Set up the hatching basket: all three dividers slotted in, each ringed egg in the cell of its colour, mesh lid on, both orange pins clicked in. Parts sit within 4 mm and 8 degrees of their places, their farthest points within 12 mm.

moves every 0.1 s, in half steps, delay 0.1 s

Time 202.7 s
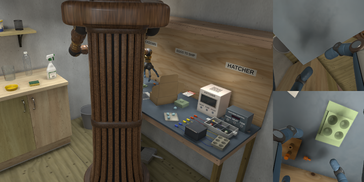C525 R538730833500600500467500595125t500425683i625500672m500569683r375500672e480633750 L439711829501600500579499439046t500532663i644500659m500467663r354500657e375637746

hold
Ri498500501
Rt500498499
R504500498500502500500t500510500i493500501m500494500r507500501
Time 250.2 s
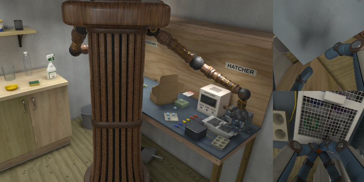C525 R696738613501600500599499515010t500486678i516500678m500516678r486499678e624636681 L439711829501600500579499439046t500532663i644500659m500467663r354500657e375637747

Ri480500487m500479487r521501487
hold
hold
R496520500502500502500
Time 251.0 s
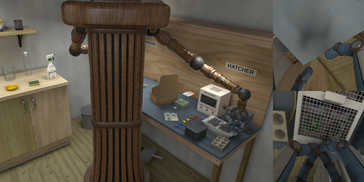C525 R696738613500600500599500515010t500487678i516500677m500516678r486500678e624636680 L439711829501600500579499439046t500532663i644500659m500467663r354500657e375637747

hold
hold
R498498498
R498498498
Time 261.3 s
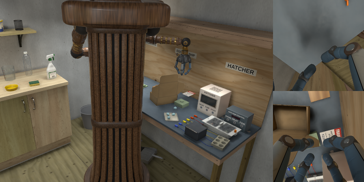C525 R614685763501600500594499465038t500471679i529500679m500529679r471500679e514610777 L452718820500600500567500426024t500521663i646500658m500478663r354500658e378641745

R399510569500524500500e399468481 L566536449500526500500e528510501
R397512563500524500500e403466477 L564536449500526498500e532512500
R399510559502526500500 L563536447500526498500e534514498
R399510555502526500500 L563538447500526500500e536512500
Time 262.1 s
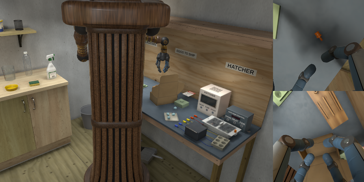C525 R570691790500600499574500433038t500471679i529500679m500529679r471500679e473597765 L480737799500600499532499405024t500522663i646500658m500478663r354500658e392648744

R430510536502516502500e463480478 L529554477502520500500e530506501
R451506524502510502500 L517542485500514498500
R477502511500504500500 L508520494500508498500
R496500500500502500500
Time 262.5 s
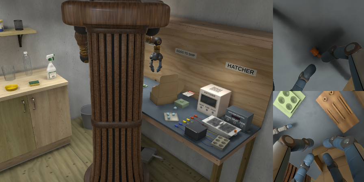C525 R556693797500600500567500426038t500471679i529500679m500529679r471500679e464594759 L485748795500600499519499402024t500522663i646500658m500478663r354500658e399650743

hold
hold
R500498498
hold
L498498498
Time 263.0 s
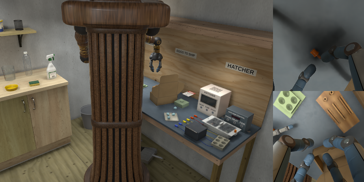C525 R556693797500600500567500425038t500471679i529500679m500529679r471500679e464594759 L486748795501600500519500402024t500522663i646500658m500478663r354500658e399650743

L496498498
hold
hold
hold
L498518498
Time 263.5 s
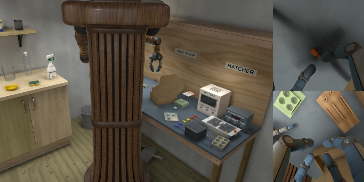C525 R556693797500600500567500425038t500471679i529500679m500529679r471500679e464594759 L485748795501600500519500402024t500522663i646500658m500478663r354500658e398650743

L496534498
L496536498
L498528498
L500516496
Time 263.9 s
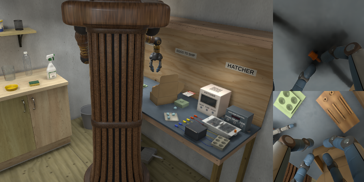C525 R556693797500600500567500425038t500471679i529500679m500529679r471500679e464594759 L484753795501600500519499402024t500522663i646500658m500478663r354500658e400652741

hold
hold
Lt500498500m500502500
Lt500495500m500504500
hold
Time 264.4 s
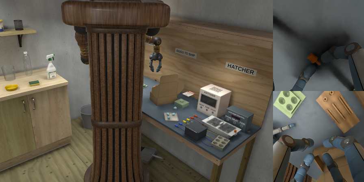C525 R556693797500600500567500425038t500471679i529500679m500529679r471500679e464594759 L484755795501600500519500402023t500521663i646500658m500479662r354500658e401652741

Lt500496500m500504500
Lt500496501m500504501
Lt500496501m500504501
Lt500495500m500504500
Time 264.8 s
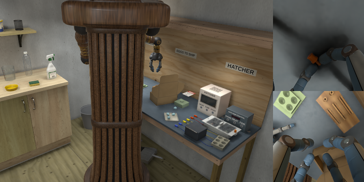C525 R556693797500600500567500425038t500471679i529500679m500529679r471500679e464594759 L484755795501600500519500402012t500515662i646500658m500484662r354500658e401652741

Lt500495500m500505500
Lt500495500m500505500
Lt500500499m500502499
Lt500498497i497500503m500504496r502500502
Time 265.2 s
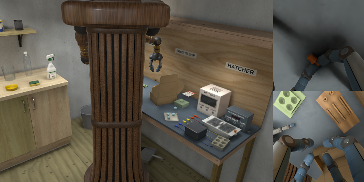C525 R556693797500600500567500425038t500471679i529500679m500529679r471500679e464594759 L484755795501600500519500402003t500510663i646500658m500487663r354500658e401652741

Lt500496495i493500506m500507493r507500506
Li493500506r510500508
Li492500506m500507496r509500507
Li492500506r508500506
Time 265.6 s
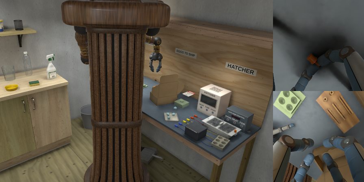C525 R556693797500600500567500425038t500471679i529500679m500529679r471500679e464594759 L484756795501600500519500402002t500510662i640500663m500488661r359500662e401652741

Li492500506m500506496r508500506
Li492500506r508500506
L500500498
L500496498i492500506r508500506
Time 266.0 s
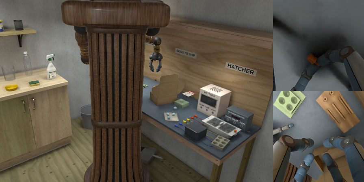C525 R556693797500600500567500425038t500471679i529500679m500529679r471500679e464594759 L484755795500600500519500402002t500510662i636500666m500488662r363500665e401652741

L500490498
L500486498
L500484498e499490510
L500484498
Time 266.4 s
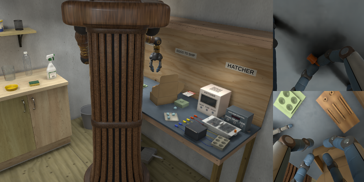C525 R556693797500600500567500425038t500471679i529500679m500529679r471500679e464594759 L485753795501600500519500402002t500510662i630500671m500488662r369500670e400652741

L498484498
L498488498
hold
hold
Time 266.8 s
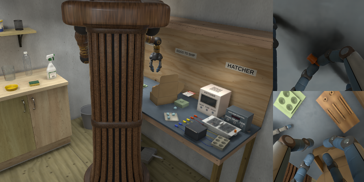C525 R556693797500600500567500425038t500471679i529500679m500529679r471500679e464594759 L484751795501600500519500402002t500510662i628500671m500488662r370500671e399651742

hold
L502480498501500490500
L504462498501502480500
L502454498502504470500
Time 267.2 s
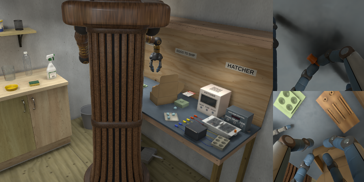C525 R556693797500600500567500425038t500471679i529500679m500529679r471500679e464594759 L485748795506600500519499402002t500510662i628500671m500488662r370500671e397651741

L502456496502504466500
L504456496502504464500e444514463
L504454498502504464500
L506454498502504464500
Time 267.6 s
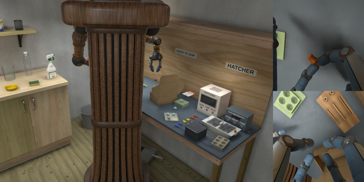C525 R556693797500600500567500425038t500471679i529500679m500529679r471500679e464594759 L486738795530595502515497401002t500510662i628500671m500488662r370500671e384655733

L508456498500506464500
L510458498500506464500
L514460499502504462500
L520462499502504462500e490518464
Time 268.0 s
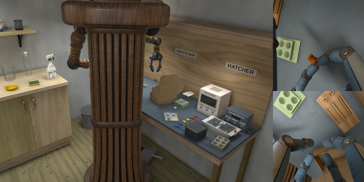C525 R556693797500600500567500425038t500471679i529500679m500529679r471500679e464594759 L489728795555584501510495401002t500510662i628500672m500488662r370500671e376659723

L522464501502504464500e499516472
L526466501502504464500e509518476
L530470501502504464500
L534472500502504464500
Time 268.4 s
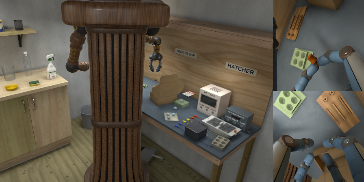C525 R556693797500600500567500425038t500471679i529500679m500529679r471500679e464594759 L495720795576565501506495400002t500510662i628500672m500488662r370500671e375663715

L536476502502504464500
L538478502502504464500
L540482502502504464500
L542484502502504464500
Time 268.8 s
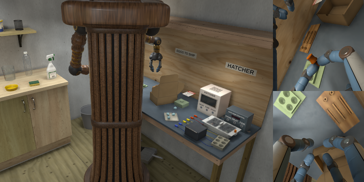C525 R556693797500600500567500425038t500471679i529500679m500529679r471500679e464594759 L503714796590543499501496400002t500510662i628500672m500488662r370500671e382668711

L542484502502504464500
L542484502502504464500
L542484502504502464500
L544482502502502466500
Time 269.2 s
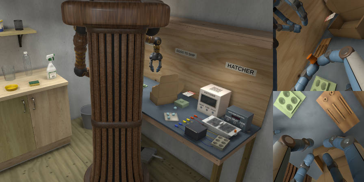C525 R556693797500600500567500425038t500471679i529500679m500529679r471500679e464594759 L513710797599517496496498400002t500510662i628500672m500488662r370500671e392670712

L544480502503502472500
L542480504501500484500e532488532
L538482502
L522488499
